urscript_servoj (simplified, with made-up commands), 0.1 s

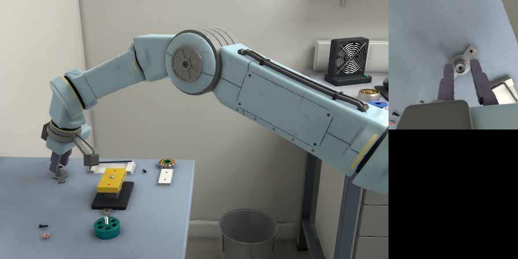R joints 34 67 6 49 -14 49 -25, 722 -387 31, 35 -12 -93, -34 -94 0, 24. Torso joints 532. Base. Camera 360 487 502, 6 -92 -40, -100 -6 -1
servoj([0.5887, 1.1672, 0.1078, 0.8638, -0.2471, 0.8573, -0.4315])
rq_move(169)
set_torso([0.532])
set_base([0.000, 0.000, 0.0000])

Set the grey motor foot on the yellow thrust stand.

servoj([0.5898, 1.1758, 0.1078, 0.8625, -0.2439, 0.8452, -0.4284])
